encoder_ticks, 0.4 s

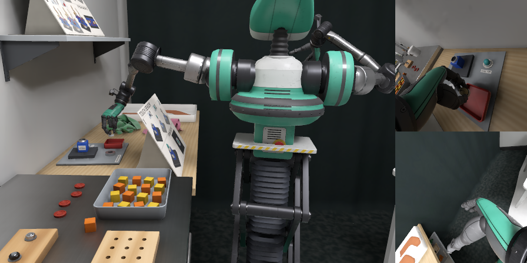R joints 83 53 -46 123 -116 92 -40, 497 -124 433, 50 72 -48, 60 -69 -41, 96, tips 15 -12 123, 21 106 124, 4 106 125, -13 107 122, -28 104 102. L joints 21 106 -58 76 87 -81 131, 162 746 88, 0 -1 -100, 89 -46 0, 12, tips 15 -31 124, 25 -57 126, 6 -58 125, -10 -41 57, -22 -42 51. Torso joints 320. Base. Camera -1201 59 507, 94 18 -27, 19 -98 1
2997,2650,1527,3444,726,3089,1588,96,15,-12,123,21,106,124,4,106,125,-13,107,122,-28,104,102,2284,3259,1393,2911,3039,1130,3540,12,15,-31,124,25,-57,126,6,-58,125,-10,-41,57,-22,-42,51,320,0,0,2048

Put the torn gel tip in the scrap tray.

2997,2650,1527,3444,726,3089,1587,96,15,-12,123,21,106,124,4,106,125,-13,107,122,-28,104,102,2279,3227,1415,2906,3016,1117,3561,0,17,-42,121,22,-48,123,6,-56,123,-11,-43,56,-22,-42,51,320,0,0,2048
